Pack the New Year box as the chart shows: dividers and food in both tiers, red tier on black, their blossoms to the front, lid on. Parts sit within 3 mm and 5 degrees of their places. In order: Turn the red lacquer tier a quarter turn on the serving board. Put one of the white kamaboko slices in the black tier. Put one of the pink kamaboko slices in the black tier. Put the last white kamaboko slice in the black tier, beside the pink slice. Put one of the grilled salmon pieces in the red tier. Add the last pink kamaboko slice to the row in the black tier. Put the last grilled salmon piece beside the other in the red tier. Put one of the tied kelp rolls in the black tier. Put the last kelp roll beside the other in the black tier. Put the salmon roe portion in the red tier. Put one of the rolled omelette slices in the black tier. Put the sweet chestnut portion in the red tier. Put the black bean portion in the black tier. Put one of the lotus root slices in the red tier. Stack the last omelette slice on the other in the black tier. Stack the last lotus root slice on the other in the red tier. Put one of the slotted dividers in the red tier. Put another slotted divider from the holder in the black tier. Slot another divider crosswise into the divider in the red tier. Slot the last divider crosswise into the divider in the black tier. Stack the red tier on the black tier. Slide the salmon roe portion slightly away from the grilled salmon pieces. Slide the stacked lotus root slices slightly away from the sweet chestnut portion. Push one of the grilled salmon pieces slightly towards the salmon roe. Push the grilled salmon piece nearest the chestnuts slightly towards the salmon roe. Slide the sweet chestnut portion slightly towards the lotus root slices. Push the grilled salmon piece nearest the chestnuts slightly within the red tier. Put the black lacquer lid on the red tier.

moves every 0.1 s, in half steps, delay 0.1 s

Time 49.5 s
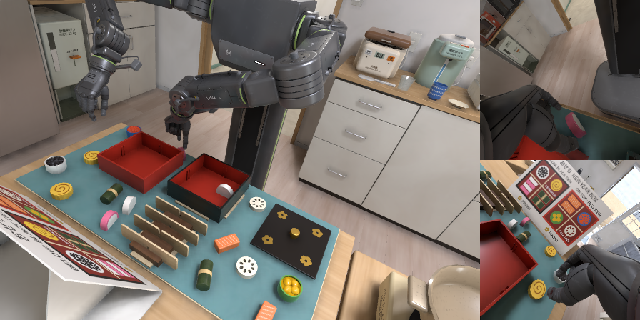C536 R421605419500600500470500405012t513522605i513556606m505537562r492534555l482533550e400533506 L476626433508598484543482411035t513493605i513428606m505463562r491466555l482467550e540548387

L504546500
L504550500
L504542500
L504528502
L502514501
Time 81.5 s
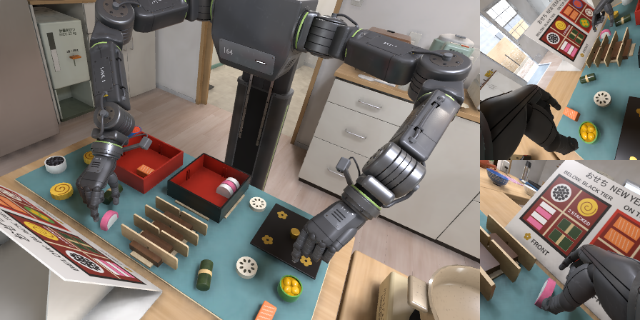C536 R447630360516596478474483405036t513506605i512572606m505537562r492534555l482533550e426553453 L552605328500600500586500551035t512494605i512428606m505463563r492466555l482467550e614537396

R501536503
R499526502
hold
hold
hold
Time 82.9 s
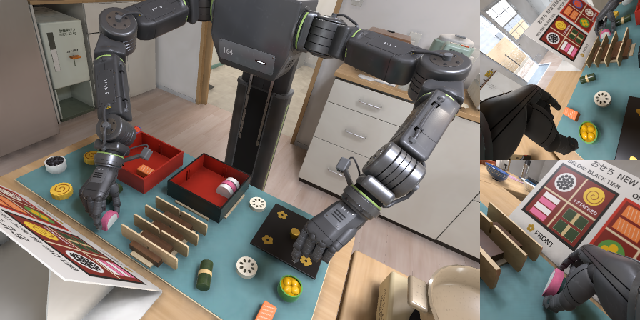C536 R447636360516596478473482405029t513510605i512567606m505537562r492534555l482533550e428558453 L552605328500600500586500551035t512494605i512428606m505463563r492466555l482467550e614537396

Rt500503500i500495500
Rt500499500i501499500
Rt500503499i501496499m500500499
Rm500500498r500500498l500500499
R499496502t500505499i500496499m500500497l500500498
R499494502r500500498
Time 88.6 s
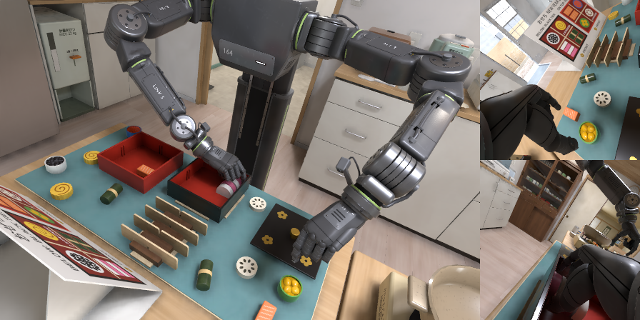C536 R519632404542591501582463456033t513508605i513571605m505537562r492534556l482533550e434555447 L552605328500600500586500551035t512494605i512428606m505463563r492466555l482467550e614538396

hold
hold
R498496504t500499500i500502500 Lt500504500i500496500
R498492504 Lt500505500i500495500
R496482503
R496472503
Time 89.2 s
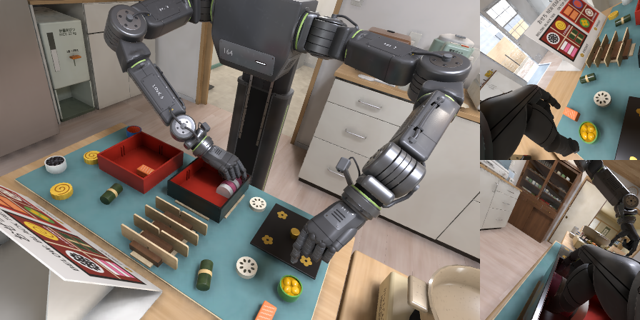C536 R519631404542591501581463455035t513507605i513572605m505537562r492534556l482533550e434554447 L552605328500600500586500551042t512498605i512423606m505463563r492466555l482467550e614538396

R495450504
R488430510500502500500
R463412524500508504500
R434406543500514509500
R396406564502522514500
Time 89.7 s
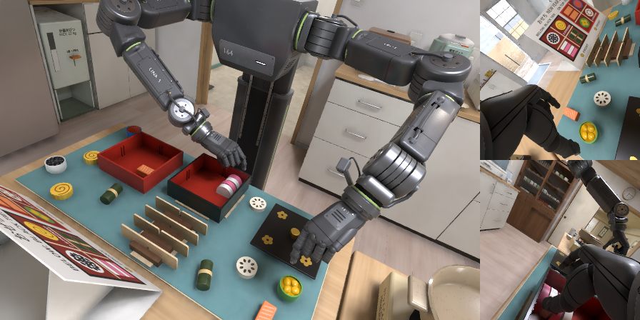C536 R514617407540592499580465452035t513507605i513573605m505537562r492534556l482533550e427542450 L552605328500600500586500551043t513499605i512423606m505463563r492466555l482467550e614538396

R370416580502528519500 L496498503
R355436588503532520500 L491506495496492495500
R353458591505534521500 L482518486493484492500
R362478587506532519500 L467538472488472483500
R372490579506530519500 L455558461486462475500e423504452
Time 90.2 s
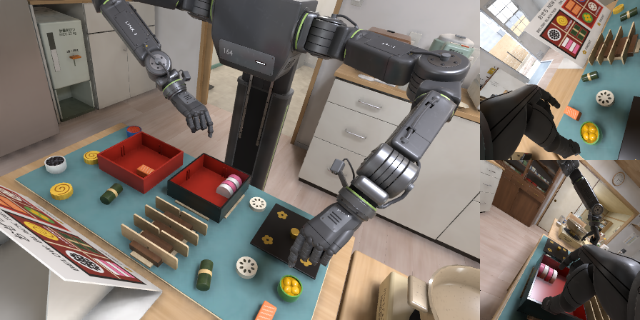C536 R486605423527596493572475435035t513507604i513573605m505537562r492534556l482533550e409525476 L550608326504600498582498558043t513499605i512423606m505463563r492466555l482467550e611537394

R385498567507526517500e465462612 L449566454485458472500
R404500557506522514500e471486606 L450564457484460474500
R419502549507518513500e475510602 L456556462487466478500e408528465
R429502547506514510500e480522602 L461550467489470478500e413540472
R433502544506514510500e483528604 L464550468490470479500e412542478
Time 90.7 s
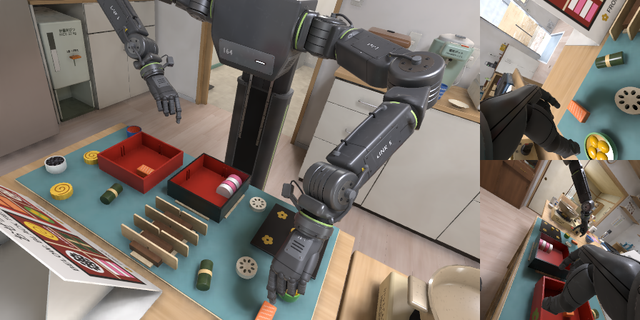C536 R465605434516598493562484423035t513507604i513573605m505537562r492534556l482533550e402523499 L541621317523597494563490577043t513499605i512423606m505463563r492466555l482467550e593541385

R415500553507518513500e488542633 L468548470492472480500
R388500566508526515500e503572674 L469546473494474481500
R368500579512530517500e523594698 L478532482495482484500
R363500585512532517500e545598689 L487518491
R382500577512526515500e546576643
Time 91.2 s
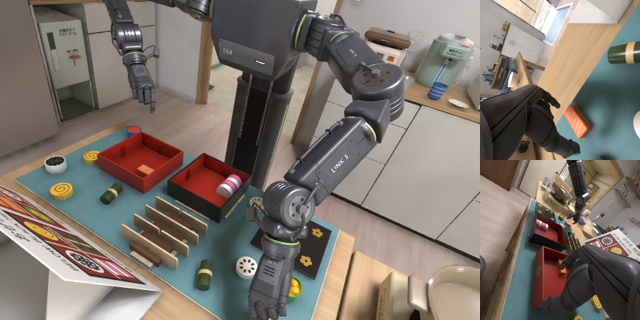C536 R443605447506600496549494413035t513507604i513573605m505537562r492534556l482533550e404538534 L536629312536593495549486586043t513499605i512423606m505463563r492466555l482467550e577547382

R410500558510520512500e539546591 L501500498498498499500
R443502536507512508500e523518548
R470502519504508505500
hold
R495500504
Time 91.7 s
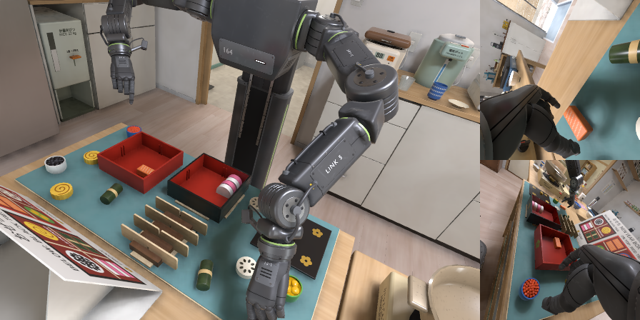C536 R431605454501600500541499409035t513507604i513573605m505537562r492534556l482533550e409544546 L536629312536593495548486587043t513499605i512423606m505463563r492466555l482467550e576547382

hold
hold
L504510502
L504522502500502500500
L504532502
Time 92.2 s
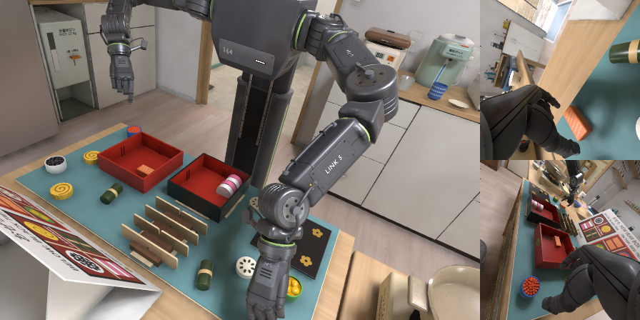C536 R430605455500600500540500409035t513507604i513573605m505537562r492534556l482533550e409544547 L536630312536593495548486587043t513499605i512423606m505463563r492466555l482467550e576548382

L504536502
L502530501
L501520503
L501510503
hold
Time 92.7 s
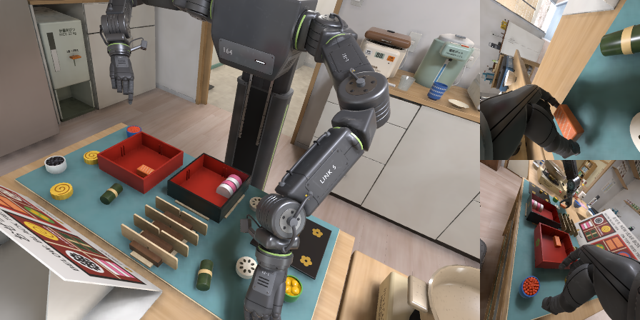C536 R430605454500600500540500409035t513507604i513573605m505537562r492534556l482533550e409544547 L536636312536593495548486586043t513499605i512423606m505463563r492466555l482467550e574552383

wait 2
L502498501t500499500i500501500
Lt500497500i500503500
hold
Lt500497500i500503500
Lt500497500i500503500
Lt500497500i500503500
Lt500497500i500503500
Lt500501500i501500500
Lt500498500i500502500m500500498r500500499l500500499
L501496503i500503500m500500497r500500498l500500498
L500492504t500497500i500503500
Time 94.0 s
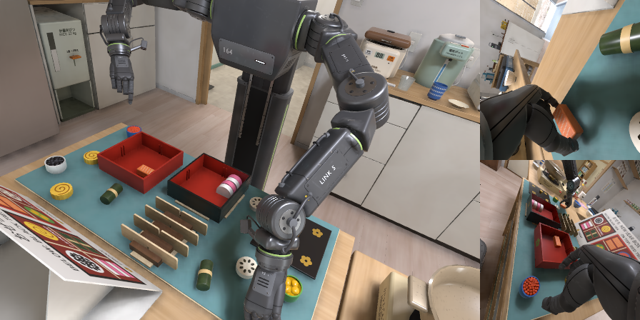C536 R430605454500600500540500409035t513507604i513573605m505537562r492534556l482533550e409544547 L536636312536593494548486586037t513495605i512427606m505463562r492466555l482467549e574552383

L488484514500506500500m500500498r500500498
L473472531500514500500t500497500m500500498r500499498l500499499
L445452560500530500500i500503500
L418432586500544500500e530444498
Re497498496 L397416609502556501500e523434498
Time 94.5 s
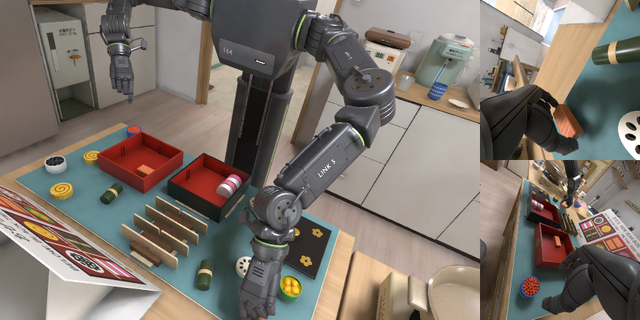C536 R430605454500600500540500409035t513507604i513573605m505537562r492534556l482533550e409544547 L531631317536593491557486581036t513494605i512428606m505463558r492466552l482466547e578546382

Re497496496 L386408624502562501500e512434499
L380410630502564501500e500438500
L378420629500566500500e483452498
L378442629502566501500e462466496
L378462631503566499500e448476496
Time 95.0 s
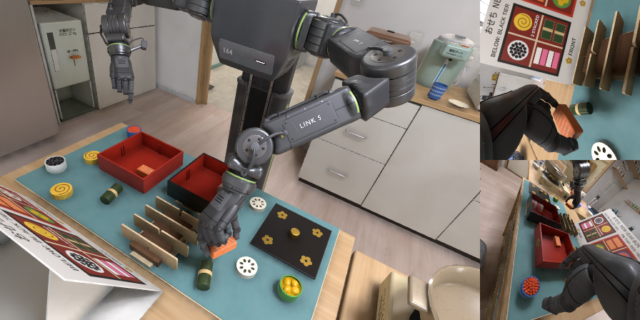C536 R430605455500600500540500409035t513507604i513573605m505537562r492534556l482533550e409543546 L507614341528593476586487550036t513494605i512428605m505463558r492466552l482466547e578535382

L378480629503566499500e437482497
L378490631502566501500e420494498
L378496629502566501500e414494501
L380498630502566501500e405496506
L381500628502566501500e398500511
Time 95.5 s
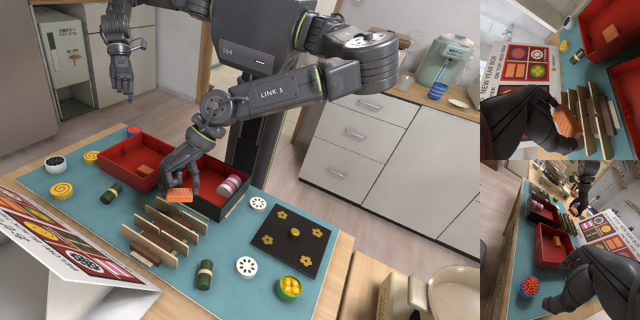C536 R430605455500600500540500409035t513507604i513573605m505537562r492534556l482533550e409544546 L481611367516593467599486507036t513494605i512428605m505463558r492466552l482466547e563532382

L381504628502566501500e393504517
L384512623501564503500e394512523
L394522612501558503500
L417534588501546503500e418542524
L444542561499532502500e448552518
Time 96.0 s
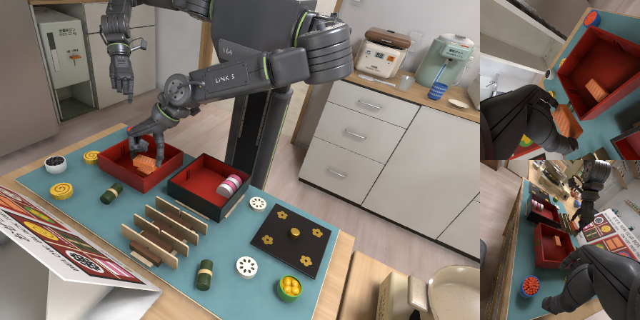C536 R430605455500600500540500409035t513507604i513573605m505537562r492534556l482533550e409544546 L458613391500593463592486464036t513494605i512428605m505463558r492466552l482466547e542535386

L471546535e470556511
L487546516e485544508
L497538505e493532505
L501526503
hold
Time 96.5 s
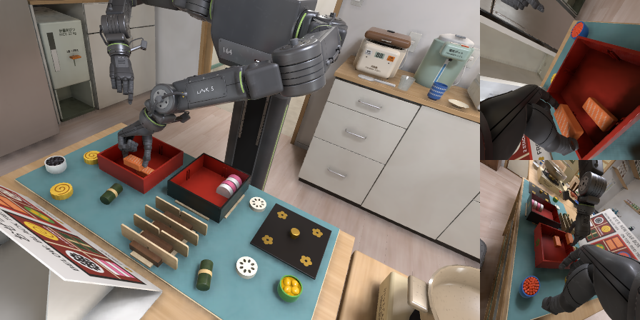C536 R430605455500600500540500409035t513507604i513573605m505537562r492534556l482533550e409543546 L452622397496593464588486455036t513494605i512428605m505463558r492466552l482466547e538543388

hold
hold
hold
L503510499502502501500
L503524499
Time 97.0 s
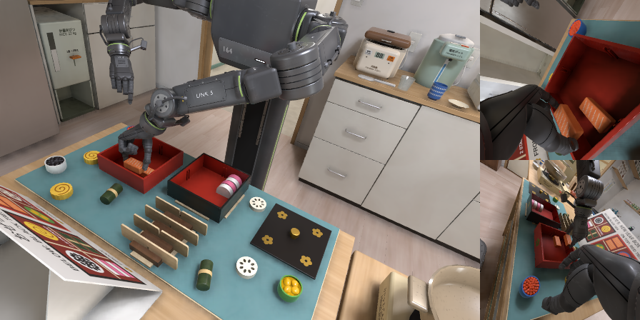C536 R430605455500600500540500409035t513507604i513573605m505537562r492534556l482533550e409543546 L452623397496593464588486454036t513494605i512428605m505463558r492466552l482466547e538544388

L503538499
L503542499
L503540499
L502534501e497534505
L502524501e503532504
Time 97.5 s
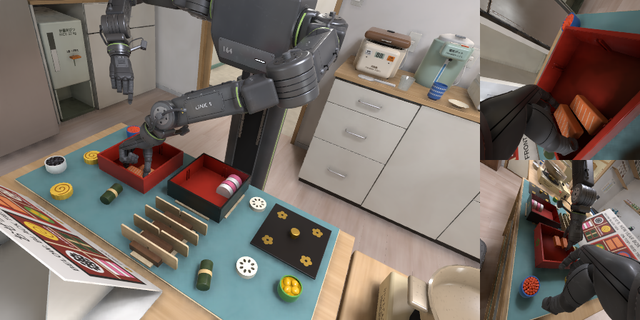C536 R430605455500600500540500409035t513507604i513573605m505537562r492534556l482533550e409543546 L452632396495593464588487454036t513494605i512428605m505463558r492466552l482466547e537550389

L501514503e505530503
L502506501
Lt499497500i501503500
hold
hold
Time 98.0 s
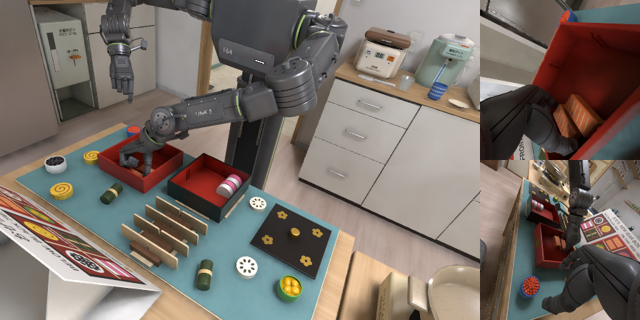C536 R430605455500600500540500409035t513507604i513573605m505537562r492534556l482533550e409543546 L452633396495593464588487454036t512494605i513428605m505463558r492466552l482466547e538554389

hold
Lt500498500i500501500
Lt501500500i499500500
Lt500501500i500499500
Lt500502500i500498500
hold
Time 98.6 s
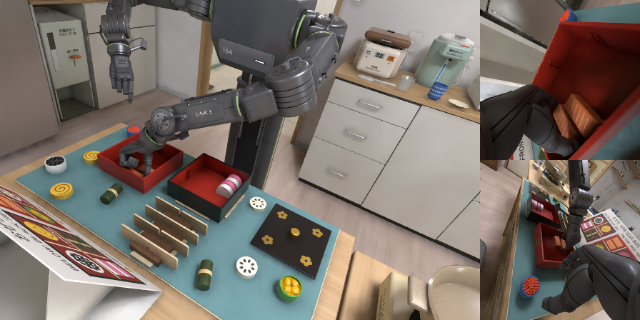C536 R430605455500600500540500409035t513507604i513573605m505537562r492534556l482533550e409543546 L452634396495593464588487454039t512496605i512426605m505463558r492466552l482466547e538554389

hold
L501496503495500493500i500498500m500500501r500500501l500500501
L498492504487500478500m500500503r500500502
L495488504481500463500r500501502l500501502
L497486505477500457500m500500503r500500502
L501486503478500460500l500500501
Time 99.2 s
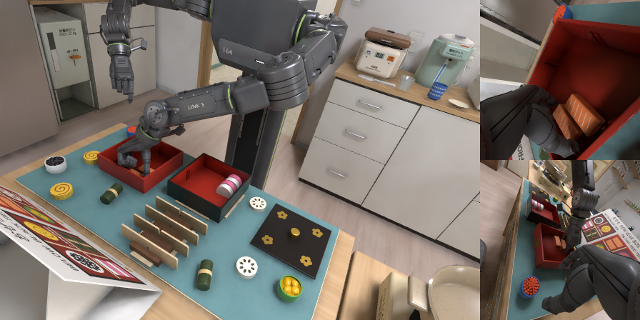C536 R430605455500600500540500409035t513507604i513573605m505537562r492534556l482533550e409543546 L451632396510589456584469456040t512497605i512424605m505463561r492466554l482467549e530550392

L507488499482500469500r500500501l500500501
L511490496489500478500
L511494496
hold
L504498500
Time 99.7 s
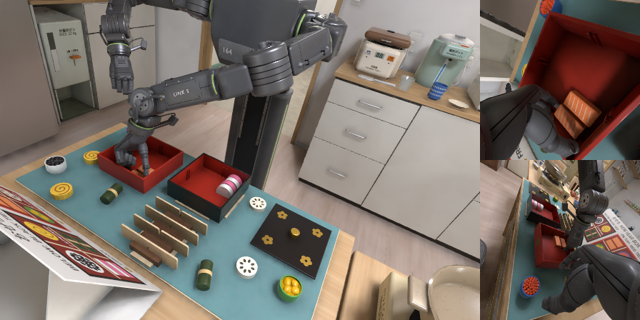C536 R430605455500600500540500409035t513507604i513573605m505537562r492534556l482533550e409543546 L453631396523583449578453459040t512497605i512424605m505463562r492466555l482467550e525548396

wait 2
L502496501t500502500i500498500
L501490503
L501476503i500499500
L500458500502498501500
L496432491509496505500e515460488
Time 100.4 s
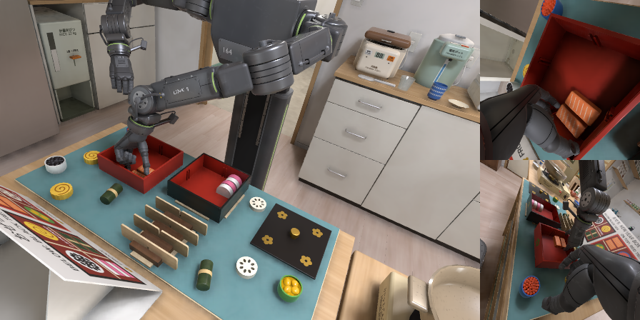C536 R430605455500600500540500409035t513507604i513573605m505537562r492534556l482533550e409543546 L453628396523583449578453459043t512499605i512423605m505463562r492466555l482467550e525546395

L490416479517490511500
L476426459535480520500
L467456441550472530500
L459504425560466537500
L460544419560464542500
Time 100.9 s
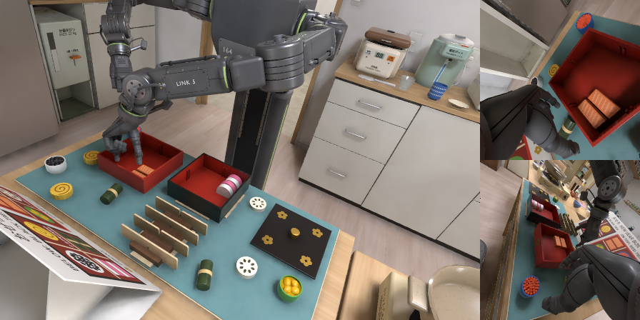C536 R430605455500600500540500409035t513507604i513573605m505537562r492534556l482533550e409543546 L447617389516595474589475461043t512499605i512423605m505463562r492466555l482467550e531547392

L468564430549470536500
L481564450535476529500
L491546473520486519500
hold
L502510496
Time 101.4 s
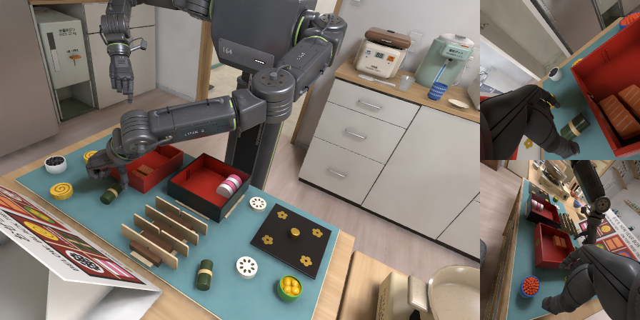C536 R430605455500600500540500409035t513507604i513573605m505537562r492534556l482533550e409543546 L442627380500600500596500473043t512499605i512423605m505463562r492466555l482467550e530563396

L503502499
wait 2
Lt500495500i500505500
L502500501t500490500i500511500
L502502501t500489500i500512500
L502502501500498500500t500490500i500505500
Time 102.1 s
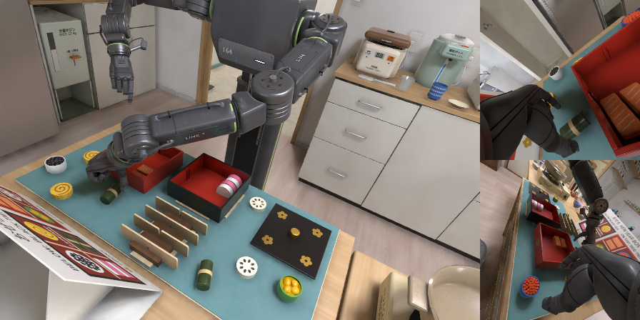C536 R430605455500600500540500409035t513507604i513573605m505537562r492534556l482533550e409543546 L442628379499600500596501473033t512493605i512430605m505463562r492466555l482467550e530563396

L504502502t500499500i500504500
L504502502t500498500
L504502502t501498500
L502504501i501504500m500500499
L502508501t500499500i500501500m500501500
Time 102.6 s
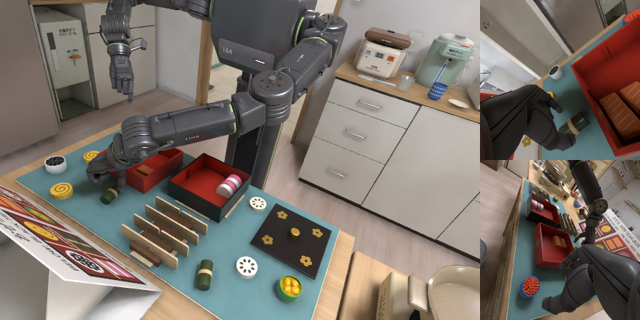C536 R430605455500600500540500409035t513507604i513573605m505537562r492534556l482533550e409543546 L442629379499600500596501474024t512486605i512436605m505463562r492466555l482467550e530564397

L501516503498498499500t500499500
L504528502m500500501
L503536504
L504532502
L502522501
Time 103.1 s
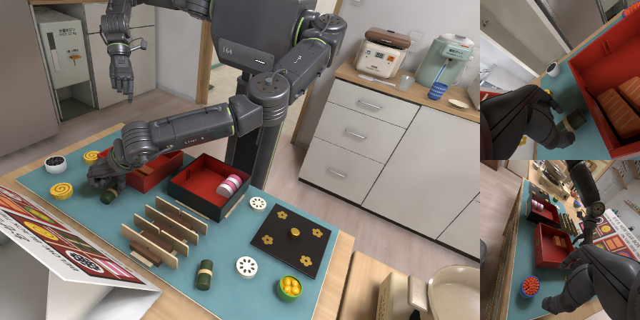C536 R430605455500600500540500409035t513507604i513573605m505537562r492534556l482533550e409543546 L441633379500600500597500475022t513485605i513437605m505463562r492466555l482467550e528567399

L502512501
hold
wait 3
L504498502
Lt500495500i500505500
hold
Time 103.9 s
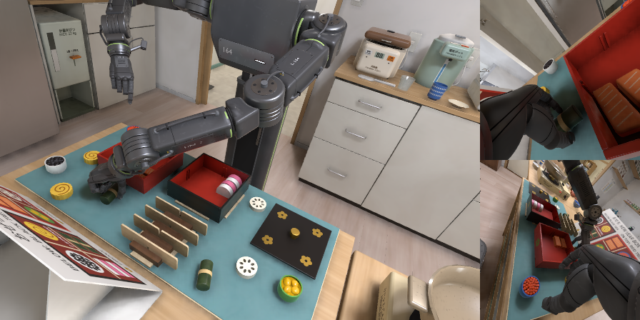C536 R430605455500600500540500409035t513507604i513573605m505537562r492534556l482533550e409543546 L441636379500600500597500475022t513485605i513437605m505463562r492466555l482467550e527568400

Lt500495500i500506500
Lt500495500i500506500
Lt500499500i500502500
Lt500496499i500504499m500500499r500500499l501500499
L504496502m500500498r500500498l501500498
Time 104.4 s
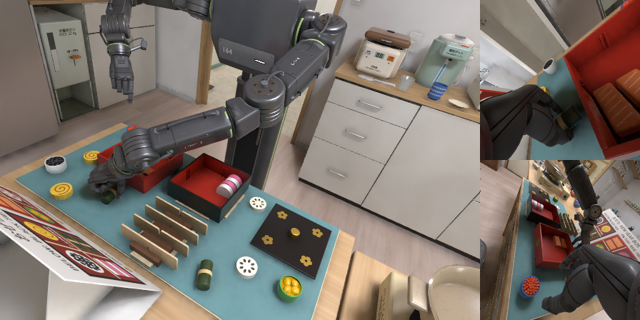C536 R430605455500600500540500409035t513507604i513573605m505537562r492534556l482533550e409543546 L441636379500600499597500475015t513481605i513442606m505463562r492466555l482467550e527568400

L504494502t500494499i500506499m500500497
L504484502r500500498
L502472501i501505499m500500498l500499499
L504448502500498500500e518468473
L509420505500496500500e532448458
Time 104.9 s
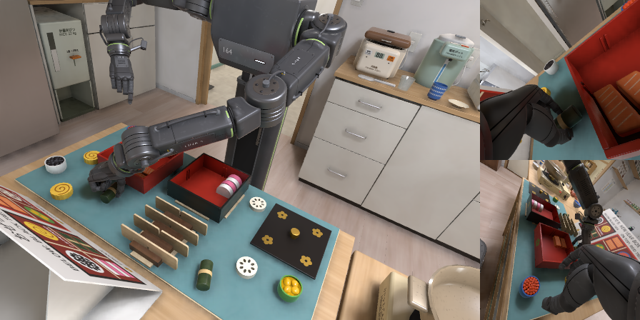C536 R430605455500600500540500409035t513507604i513573605m505537562r492534556l482533550e409543546 L441633379500600499597500475014t512480605i512443606m505463559r492466553l482467548e529566398

L529396510500482500500e566420437
L555380524500464500500e589388426
L587386537503444499500e610368430
L611404552504430500500e622394445
L622424560504420500500e617422463
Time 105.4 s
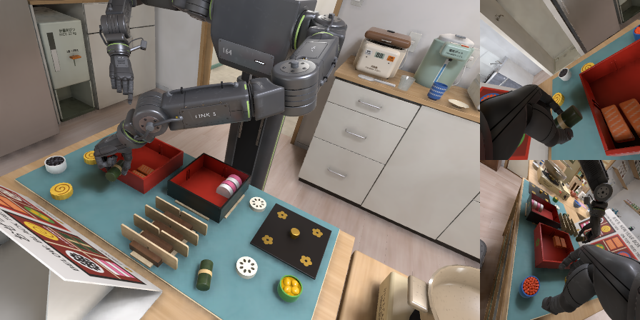C536 R430605455500600500540500409035t513507604i513573605m505537562r492534556l482533550e409544547 L450613382500600498600500496013t512479605i513443605m505463559r492466552l482466547e547544385

Re500498496 L633448565504410500500e611466476
L639472566502402501500
L645504567501396503500e575520493
L648534566499394502500e539514498
L637566561499402502500e503504499
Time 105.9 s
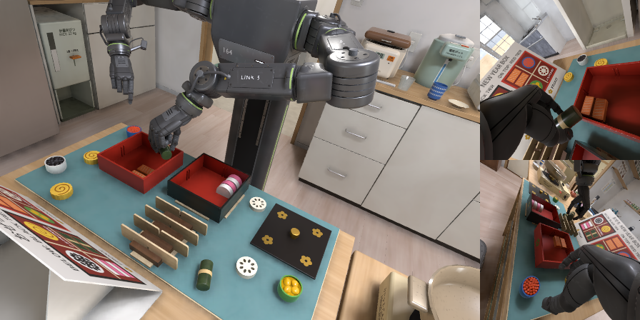C536 R430605455500600500540500409035t513507604i513573605m505537562r492534556l482533550e409544547 L477606396500600500582499557013t512479605i513443605m505463559r492466552l482466547e566543381

L619586554499414502500e470506502
L586584539500440500500e453504505
L554566523500464500500e454502506
L527540509499482497500e467498503
Le481496502
